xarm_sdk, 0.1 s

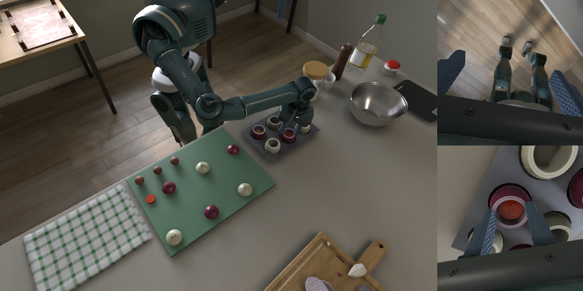R 549 -206 973, 0 1 -100, -97 -23 0, 40. L 380 163 1230, 0 0 -100, 0 -100 0, 110. Base. Camera 556 -894 1748, -23 54 -81, 92 39 0
right.set_servo_cartesian([549.1, -205.8, 972.5, 179.9, 0.4, -76.7])
right.set_gripper_position(305)
left.set_servo_cartesian([380.3, 163.1, 1230.4, -180.0, 0.0, 0.0])
left.set_gripper_position(850)
base.move(0.0, 0.0, 0.0)

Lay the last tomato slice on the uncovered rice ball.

right.set_servo_cartesian([539.4, -217.5, 984.5, 180.0, 0.4, -76.5])
left.set_servo_cartesian([380.5, 163.1, 1230.2, -180.0, 0.0, 0.0])
base.move(0.1, 0.2, 0.0)
